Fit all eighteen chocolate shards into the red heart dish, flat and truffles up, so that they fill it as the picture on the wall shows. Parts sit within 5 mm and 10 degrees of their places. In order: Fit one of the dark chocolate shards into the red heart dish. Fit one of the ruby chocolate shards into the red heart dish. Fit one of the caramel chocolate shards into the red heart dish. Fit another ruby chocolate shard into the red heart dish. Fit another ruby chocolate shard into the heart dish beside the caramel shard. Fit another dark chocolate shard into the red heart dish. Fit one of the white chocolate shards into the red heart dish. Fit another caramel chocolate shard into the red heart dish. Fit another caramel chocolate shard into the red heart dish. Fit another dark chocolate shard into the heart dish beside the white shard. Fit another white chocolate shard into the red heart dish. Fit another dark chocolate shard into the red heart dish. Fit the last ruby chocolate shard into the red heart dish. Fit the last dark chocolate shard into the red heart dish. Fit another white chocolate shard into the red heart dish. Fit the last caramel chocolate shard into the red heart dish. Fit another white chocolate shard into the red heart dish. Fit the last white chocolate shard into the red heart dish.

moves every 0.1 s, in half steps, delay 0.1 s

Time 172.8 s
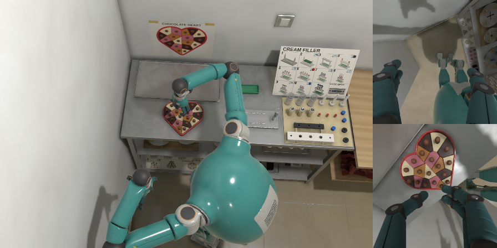C564 R489920481500600500572500430026t500478645i512521646m488521647e552882516 L453904366500600501548499588126t500575645i512426647m488426647e427870299

hold
hold
hold
hold
hold
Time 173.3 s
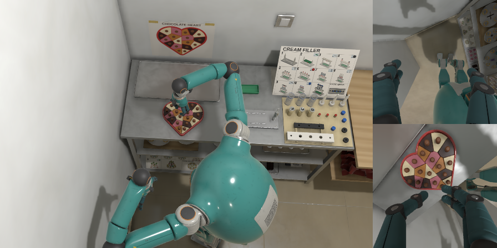C564 R489920481500600500572500430026t500478645i512521646m488521647e553882516 L453905366500600501548499588126t500575645i512426647m488426647e427870299

hold
hold
hold
hold
hold
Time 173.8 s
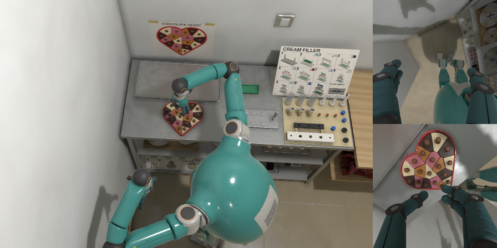C564 R489920481500600500572500430026t500478645i512521646m488521647e553882516 L453904366500600501548499588126t500575645i512426647m488426647e427870299

done
